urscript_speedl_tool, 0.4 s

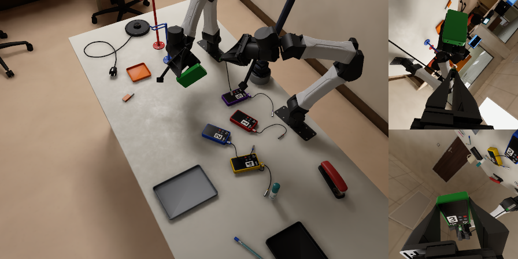R -57 956 956, 44 -8 -89, 52 83 18, 65. L 99 851 960, -77 32 55, -49 -85 -19, 10. Camera 1178, -1 80 60, 100 1 0

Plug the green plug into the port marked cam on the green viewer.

speedl(in_tool([-0.196, 0.063, 0.030, -0.12, -0.52, -0.49]), a=5) # right
rq_move(70) # right
speedl(in_tool([-0.191, -0.089, -0.020, -0.21, -0.96, 0.53]), a=5) # left
rq_move(255) # left
